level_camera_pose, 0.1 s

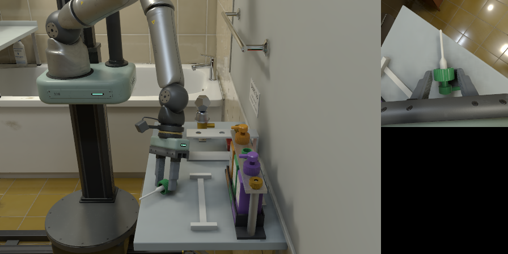R -62 548 790, -9 90 -43, -65 27 70, 46. Camera 572, 0 44 90, 100 0 0
R484637448491590457435527570046

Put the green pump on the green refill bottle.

hold
